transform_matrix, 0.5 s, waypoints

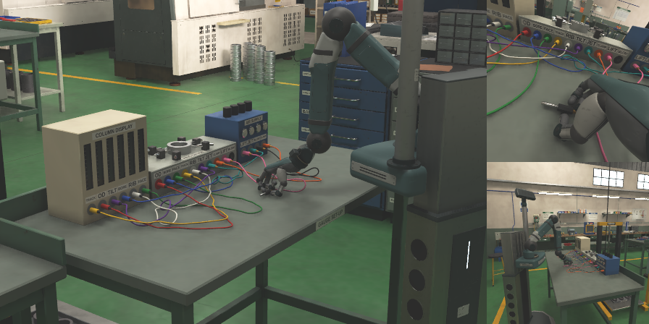R 373 314 -4, -8 43 -90, 98 18 1, 13, tips 18 27 106, 17 67 107, 6 44 74. Base. Camera -1463 1603 767, 80 -52 -28, -55 -84 0
matrix: -0.169 0.983 -0.076 0.373 0.882 0.185 0.433 0.314 0.440 0.006 -0.898 -0.004; gripper: 0.013; thumb: 0.018 0.027 0.106; index: 0.017 0.067 0.107; middle: 0.006 0.044 0.074
base: 0.000 0.000 0.000

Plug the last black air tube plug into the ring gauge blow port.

matrix: -0.168 0.983 -0.078 0.373 0.882 0.185 0.432 0.314 0.439 0.004 -0.898 -0.007; gripper: 0.004; thumb: 0.017 0.032 0.106; index: 0.018 0.058 0.108; middle: 0.006 0.044 0.075
